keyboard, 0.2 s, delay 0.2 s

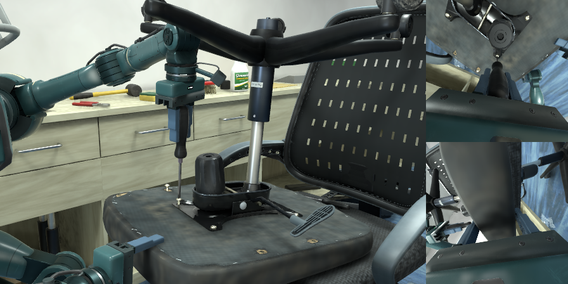R -109 379 686, 60 9 79, -8 100 -5, 73. L -73 182 885, -5 99 11, -57 7 -82, 30. Camera 988, 0 22 98, 100 1 0

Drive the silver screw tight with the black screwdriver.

R> x10 L> r3 i1 q16 l2 x29
